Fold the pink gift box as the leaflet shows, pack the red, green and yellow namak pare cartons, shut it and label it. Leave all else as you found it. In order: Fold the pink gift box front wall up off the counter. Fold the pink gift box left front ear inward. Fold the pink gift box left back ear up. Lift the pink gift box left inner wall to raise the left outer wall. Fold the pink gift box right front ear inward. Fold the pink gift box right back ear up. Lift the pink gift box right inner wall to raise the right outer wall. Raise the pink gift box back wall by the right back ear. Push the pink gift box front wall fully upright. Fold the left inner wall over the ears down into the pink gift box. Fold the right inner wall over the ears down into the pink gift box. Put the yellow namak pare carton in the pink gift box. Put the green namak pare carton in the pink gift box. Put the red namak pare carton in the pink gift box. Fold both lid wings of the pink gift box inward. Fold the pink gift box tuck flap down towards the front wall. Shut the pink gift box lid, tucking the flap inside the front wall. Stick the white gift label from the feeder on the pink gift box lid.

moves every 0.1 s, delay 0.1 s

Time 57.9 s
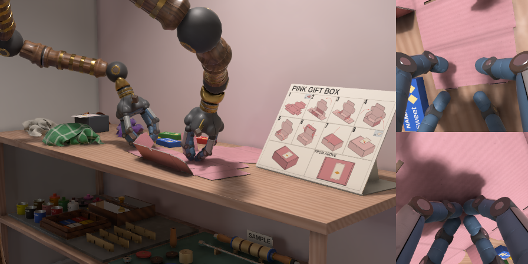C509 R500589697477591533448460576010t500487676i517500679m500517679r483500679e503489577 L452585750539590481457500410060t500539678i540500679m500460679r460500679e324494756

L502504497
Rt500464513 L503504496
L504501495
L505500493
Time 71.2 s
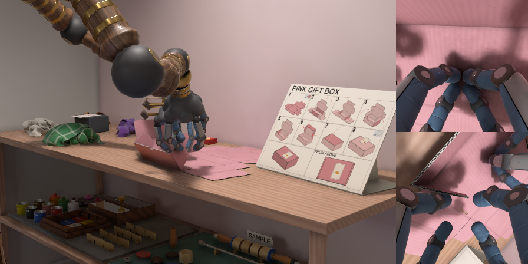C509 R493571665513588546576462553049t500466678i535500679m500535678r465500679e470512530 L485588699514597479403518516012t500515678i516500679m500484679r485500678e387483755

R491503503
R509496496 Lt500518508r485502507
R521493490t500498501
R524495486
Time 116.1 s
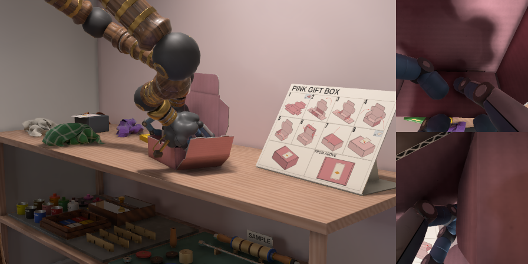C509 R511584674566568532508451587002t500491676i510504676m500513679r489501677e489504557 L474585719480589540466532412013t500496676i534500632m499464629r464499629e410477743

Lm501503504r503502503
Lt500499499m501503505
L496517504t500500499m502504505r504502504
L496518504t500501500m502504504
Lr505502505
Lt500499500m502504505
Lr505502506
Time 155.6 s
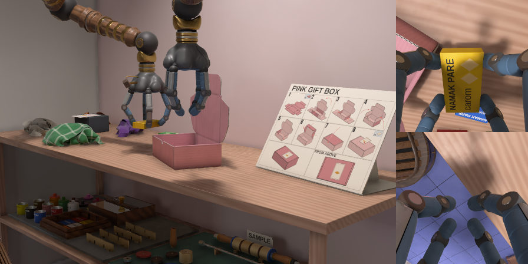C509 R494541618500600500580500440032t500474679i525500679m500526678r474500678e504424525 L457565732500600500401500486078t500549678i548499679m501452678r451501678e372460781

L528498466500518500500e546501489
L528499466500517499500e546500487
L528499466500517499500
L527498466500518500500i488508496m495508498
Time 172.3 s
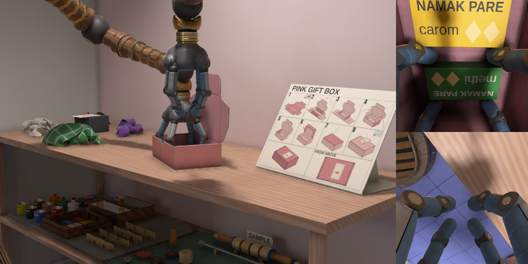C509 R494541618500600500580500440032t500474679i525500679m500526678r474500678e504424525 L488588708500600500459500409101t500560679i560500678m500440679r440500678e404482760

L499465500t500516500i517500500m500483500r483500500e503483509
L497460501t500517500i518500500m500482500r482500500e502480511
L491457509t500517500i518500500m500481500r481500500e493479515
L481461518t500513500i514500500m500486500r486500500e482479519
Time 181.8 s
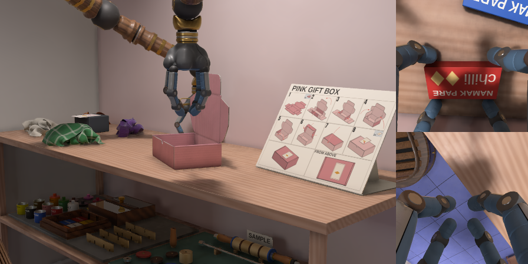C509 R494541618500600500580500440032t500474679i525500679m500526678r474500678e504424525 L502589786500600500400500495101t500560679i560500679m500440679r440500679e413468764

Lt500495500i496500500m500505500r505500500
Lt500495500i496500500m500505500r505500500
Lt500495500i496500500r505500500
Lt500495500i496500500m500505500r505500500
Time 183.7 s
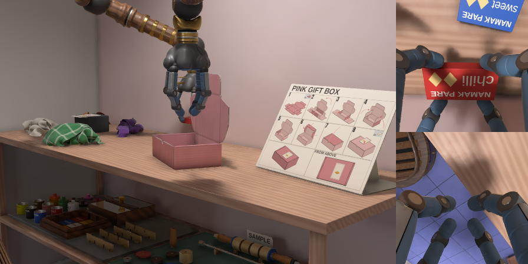C509 R494541618500600500580500440032t500474679i525500679m500526678r474500678e504424525 L496566782501600501400501502077t500548678i549501678m499452678r450498678e402454774

L457497469499506501500e468495512
L457499469499506501500i492497498m503508498r511505497e471493510
L458500469499506501500e473495508
L458499469499506501500e472496507
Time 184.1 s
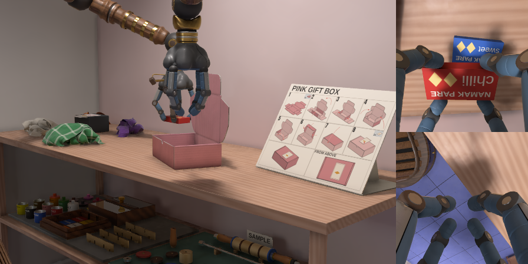C509 R494541618500600500580500440032t500474679i525500679m500526678r474500678e504424525 L478565769501600501401501511077t500548678i549501678m499452678r450499678e386449781

L458499468499506501500e475498505
L459499467500506500500e477498504
L465500463500506500500i492496498m504508498r511506497e485499502
L475500459499506501500
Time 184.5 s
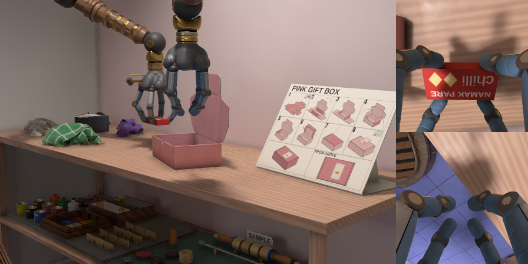C509 R494541618500600500580500440032t500474679i525500679m500526678r474500678e504424525 L460565755501600501402501520077t500548678i549501678m499452678r450499678e372447784

L497499456499506501500
L517499455499506501500
L529499456500506501500e546509490
L531499458500506501500e549509487
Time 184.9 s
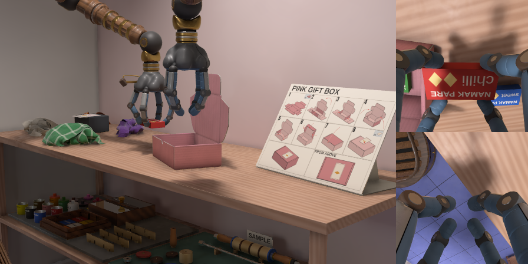C509 R494541618500600500580500440032t500474679i525500679m500526678r474500678e504424525 L461565736500600500404500529077t500548678i549501678m499452678r450499678e376449783

L531498458500505500500r511507497e546509485
L530498458500506500500e545509483
L530499459499506499500e544508481
L530499459499505499500
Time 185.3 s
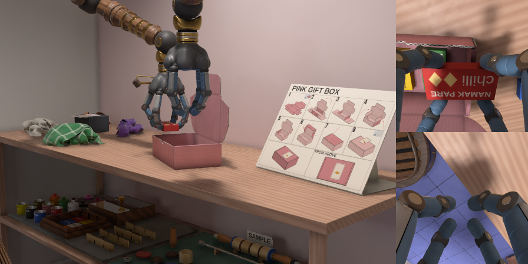C509 R494541618500600500580500440032t500474679i525500679m500526678r474500678e504424525 L476565717500600500407500538077t500548678i549501678m499452678r450499678e397453777

L527498463
L523499467500501500500
L519499474
L514499481i492495498m505508498r511507497e521503486
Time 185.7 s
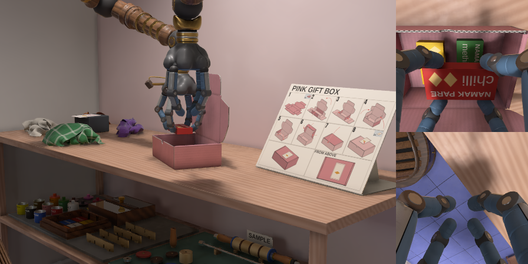C509 R494541618500600500580500440032t500474679i525500679m500526678r474500678e504424525 L487565702499600500409499541077t500548678i549501678m499452678r450499678e413456768

L506499490
L500499497
hold
L499499500
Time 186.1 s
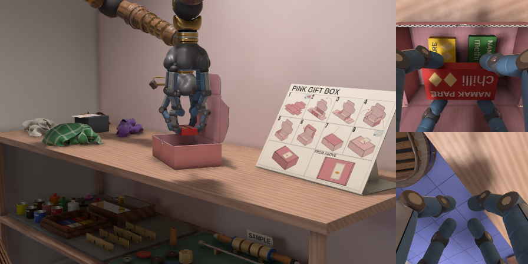C509 R494541618500600500580500440032t500474679i525500679m500526678r474500678e504424525 L490564698500600500409500541077t500548678i549501678m499452678r450499678e418457764

hold
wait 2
L499500501
hold
Lm506508498
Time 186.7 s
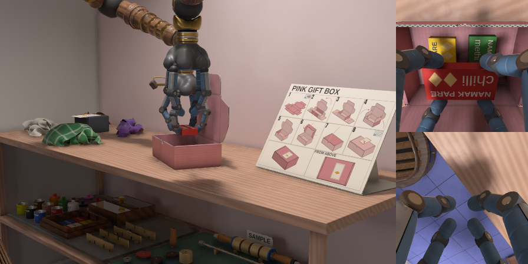C509 R494541618500600500580500440032t500474679i525500679m500526678r474500678e504424525 L491565698500600499409500541077t500548678i549501678m499452678r450499678e418457764

hold
hold
L501509500
L502520500
L501524500
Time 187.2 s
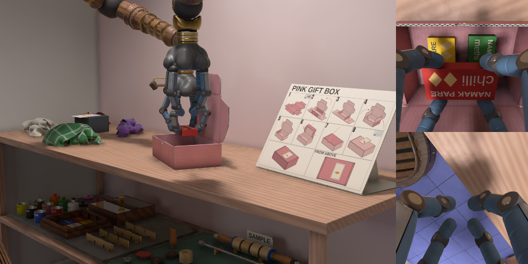C509 R494541618500600500580500440032t500474679i525500679m500526678r474500678e504424525 L491566698500600500409500541077t500548678i549501678m499452678r450499678e418458764

L501523500
L499523499e504512492
L499522500501500499500
L499516500
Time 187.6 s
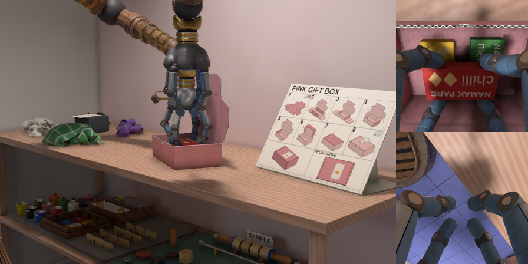C509 R494541618500600500580500440032t500474679i525500679m500526678r474500678e504424525 L491578699499600499409500541077t500548678i549501678m499452678r450499678e419464761

L498509499t500495499i494496499m504506499r508504498
L499504500t500498500i498499500m502502500r503502500
Lt500501500i501500500m500499500r499500500
Lt500501500i501500500m500499500
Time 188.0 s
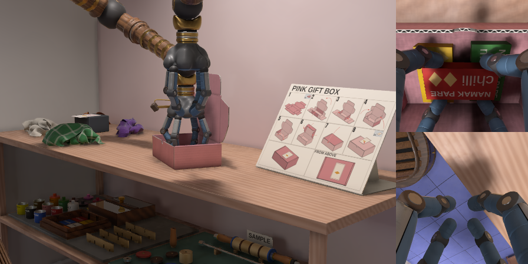C509 R494541618500600500580500440032t500474679i525500679m500526678r474500678e504424525 L491583698500600500409500541078t500548679i550501678m499451678r450499679e419467760

Lt500502500i502499500m500498500r498501500
Lt500502500i503499500m501497500r498501500
Lt500507500i506499500m501494500r494501500
Lt500510500i509499500m501491500r490502500
Li507499500m501493500r493501500
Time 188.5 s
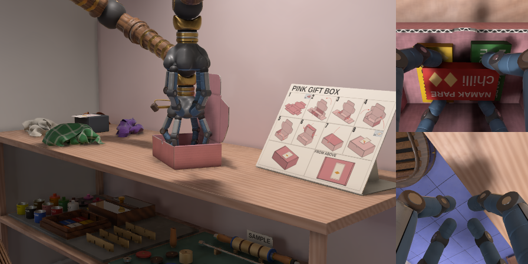C509 R494541618500600500580500440032t500474679i525500679m500526678r474500678e504424525 L492583699500600500409500541086t500552679i553501678m499447678r447499679e419467760

Lt500504500i503499500r497501500
hold
hold
R506498496 L499487500t500495500i495500500m500505500r505500500
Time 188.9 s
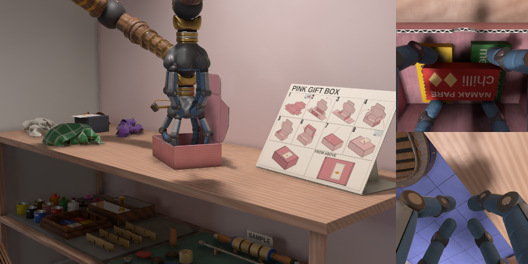C509 R494541618500600500580500440032t500474679i525500679m500526678r474500678e504424525 L491583699500600500409500541100t500560679i560500678m500441679r440500679e419467760

R514496492500498500500 L499475500t500489500i490500500m500511500r511500500
R516495490500489498500 L499465500t500488500i489500500m500511500r512500500e502481507
R515496490501480495500 L499458498t500488500i489500500m500511500r512500500e503475508
R515496490501473493500 L496451494t500488500i489500500m500511500r512500500e503475507
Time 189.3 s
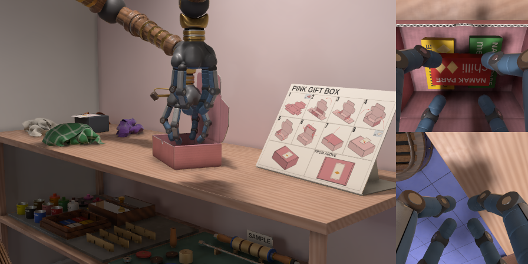C509 R500540615502600501587499450032t500474679i525500679m500526678r474500678e503422522 L491571699501600500409501541079t500549679i550500678m500450679r450500679e419462762

R516495490501468493500 L494447489499502500500t500488500i489500500m500511500r512500500e502474507
R516495490501466493500 L492446486498509499500t500488500i489500500m500511500r512500500e500473508
R515496490501466493500e495483492 L490446484498516497500t500488500i489500500m500512500r512500500e498471509
R515496490501466492500e494483491 L489447482497522495500t500490500i489500500m500512500r512500500e496470509
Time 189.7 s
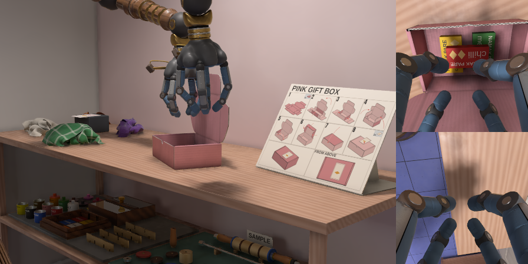C509 R508538611511599506599489497032t500474679i525500679m500526678r474500678e501415518 L489548694503600499413503549051t500534679i537500679m500463679r464500679e418450767

R515496489501466492500e493483490 L489447482496526495500t500495500i490500500m500505500r506500500e494470509
R516495490501467493500e493483490 L489447483496527495500t500497500i495500500m500505500r505500500e492472510
R516495490501467493500e492483491 L490446483496527494500i499500499m500502499r502500499e491473507
R516496490501466492500e493482493 L492446483496527494500t500495498i496500497m500507497r507500497e493474507
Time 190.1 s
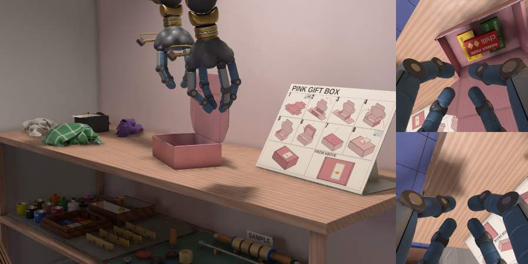C509 R516536607517598515586478546032t500474679i525500679m500526678r474500678e498406513 L485524686510599491439513578035t500526679i527500679m500472679r473500679e415436771

R516496489501466492500e493481496 L498449485496527495500t500499500i498500500m500502500r501500500e495478504
R516495490501467493500 L519462491495527495500t500501500e503489499
R516496491501467493500 L539476499495527495500e511500494
R515497492501471494500 L544488504496524495500e514508492
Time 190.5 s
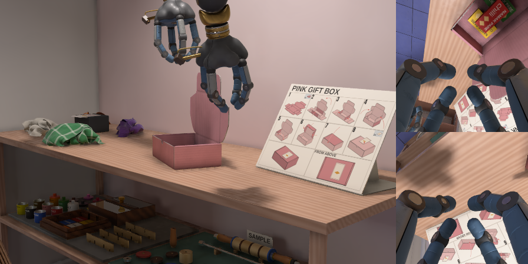C509 R523535602517595525549469582032t500474679i525500679m500526678r474500678e494397511 L489505680512597481477522595031t500525679i526500678m500474679r475500679e413426773

R512497493500476495500e501478516 L540495505497519495500e514512491
R510497493500478495500 L537498505497517495500e514514491
R509496494501479495500e499498499 L533498506497516495500e516511491
R508497494501480495500e496517480 L531497505497515496500e516510489
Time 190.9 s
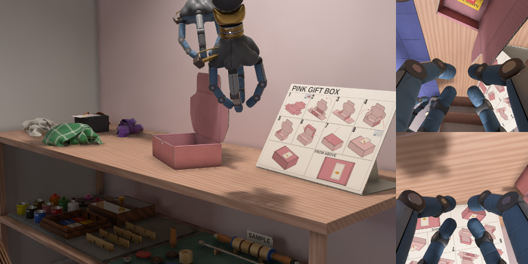C509 R530534600514594532512466593032t500474679i525500679m500526678r474500678e493387515 L508503682511595472508527596032t500526679i526500678m500474679r475500679e419430769

R508497494500480496500e494530470 L531496503498515496500e517510486
R508498493500479496500e492540464 L533498503498516495500e520510485
R511497493501477495500e490548462 L537498505498517495500e523510482
R512497493501476494500e488553465 L539497506498518495500e526509477
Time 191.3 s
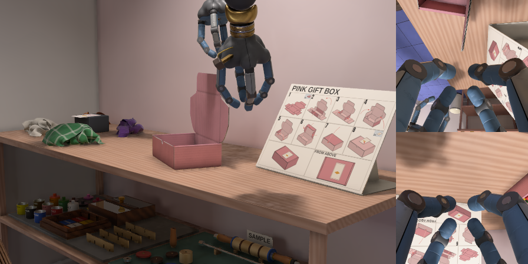C509 R534532597509593536480466592032t500474679i525500679m500526678r474500678e490398503 L522501684509594466533529590032t500526679i526500678m500474679r475500679e426433764

R512497493501474494500e488558470 L538497506497520495500e527509475
R514496493501471494500e489562477 L536497506497522494500e529507472
R515496493501470493500e490560485 L531498505498517495500
R515496492501472493500e498542498 L525498504499508497500
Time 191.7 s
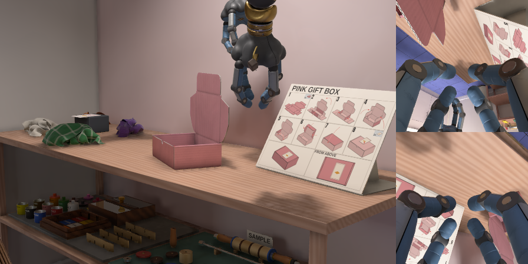C509 R540531594500592540441468574032t500474679i525500679m500526678r474500678e484421488 L540500686503591460561530573032t500526679i526500678m500474679r475500679e437437754

R516496491501479495500 L515498503
R516495493500490498500 L504499503
R515495493 L499498502
R515495492
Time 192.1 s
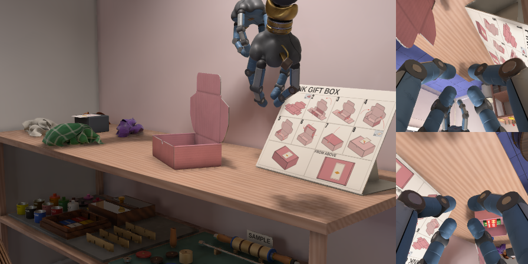C509 R548530590495591540423471557032t500474679i525500679m500526678r474500678e483433488 L546500687503591459564530571032t500526679i525500678m500474679r475500679e443437748

R516495491 L498499500
R516496491e505502507
R512497494e506499507
R505498498
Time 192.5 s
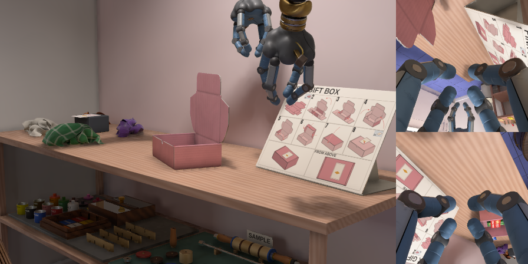C509 R555528586495591541423470557032t500474679i525500679m500526678r474500678e484434489 L546500687503591459564529571032t500526679i525500678m500474679r475500679e443436748

hold
R498497501500500499500
hold
hold
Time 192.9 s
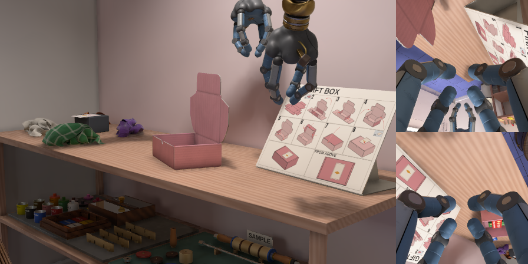C509 R556528585496591540423471557032t500474679i525500679m500526678r474500678e484433489 L546500687504591459564529571032t500526679i525500678m500474679r475500679e443437748

hold
R499499502 L498500501
hold
hold
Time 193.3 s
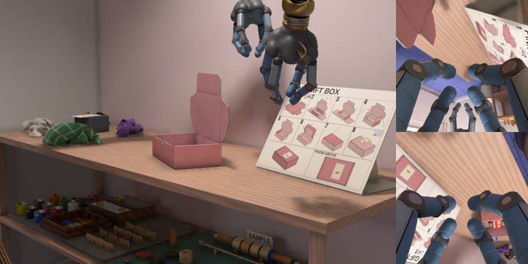C509 R556528586496591540423471557032t500474679i525500679m500526678r474500678e484433489 L546500687503591459564529571032t500526679i525500678m500474679r475500679e443437748

hold
B497503503
B490510512
B480520525
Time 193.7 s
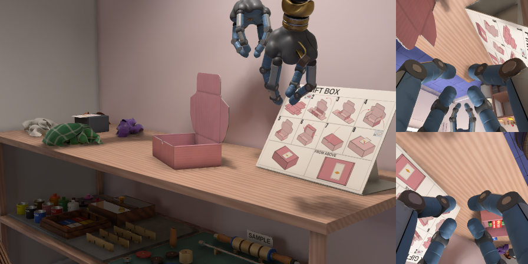C509 R556528587495591541423471556032t500474679i525500679m500526678r474500678e484433490 L545500689504591459563529572032t500526679i525500678m500474679r475500679e442437749

B470530536
B463537544
B459539549
B459538549
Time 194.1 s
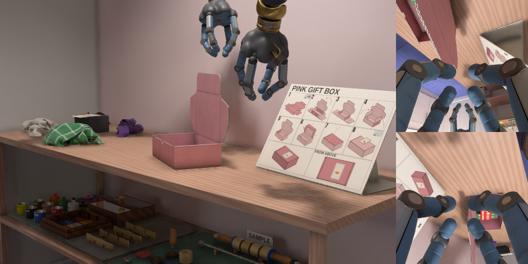C509 R538527620491591540417471547032t500474679i525500679m500526678r474500678e480432510 L515500719508591460555529578032t500526679i525500678m500474679r475500679e411437765

B463535543
B471528535
B480519525
B491509513
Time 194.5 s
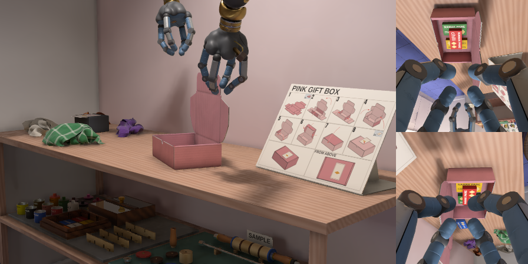C509 R516527650486592538411472536032t500474679i525500679m500526678r474500678e472433537 L480500746514591461544530585032t500526679i525500678m500474679r475500679e370437778

hold
L502500498
hold
hold
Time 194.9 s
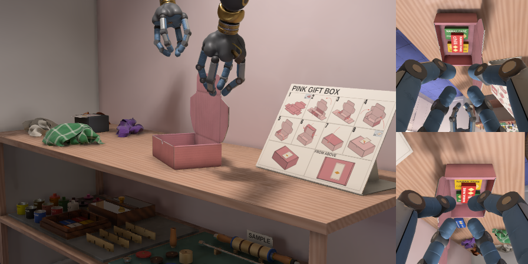C509 R516529652485591538411471535032t500474679i525500679m500526678r474500678e471433541 L480501748514591461543530585032t500526679i525500678m500474679r475500679e364437780

hold
hold
hold
hold
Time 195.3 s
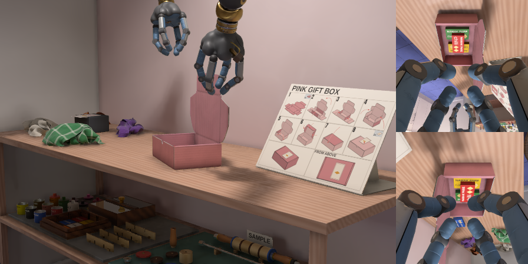C509 R515527653486591538411471535032t500474679i525500679m500526678r474500678e471433541 L478500748514591461543529585032t500526679i525500678m500474679r475500679e363437780

hold
L499511500
L497523500
L497531501
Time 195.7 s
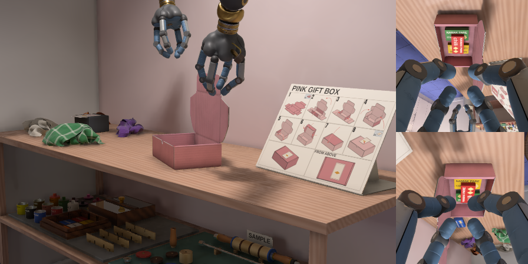C509 R515528652485591538411471535032t500474679i525500679m500526678r474500678e471433541 L479504748514591461543530585032t500526679i525500678m500474679r475500679e364438780

L498534502e504516494
L499536501
L499535500
L499530500501499499500
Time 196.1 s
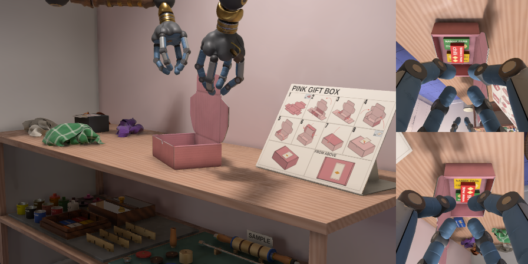C509 R515528653485591538411471535032t500474679i525500679m500526678r474500678e471433541 L479519748514591461543530585032t500526679i525500678m500474679r475500679e364446778

L498522501
L498511501
L498503500500500500500
hold
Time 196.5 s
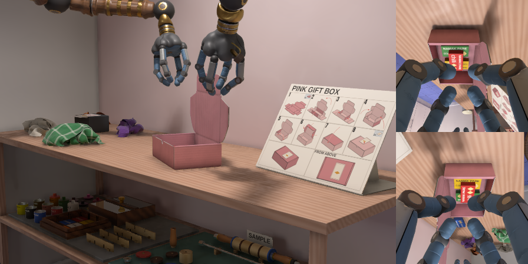C509 R515528652485591538411471535032t500474679i525500679m500526678r474500678e471433541 L479528748515591462543529586032t500526679i525500678m500474679r475500679e364452777

hold
hold
hold
L497498501
hold
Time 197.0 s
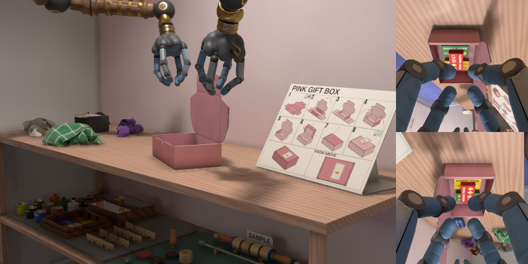C509 R515528652485591538411471535032t500474679i525500679m500526678r474500678e471433541 L479528748514591462543529586032t500526679i525500678m500474679r475500679e364452777

hold
hold
R504501506500501500500 L507502500e514498490
R510504512500502500500 L515504499
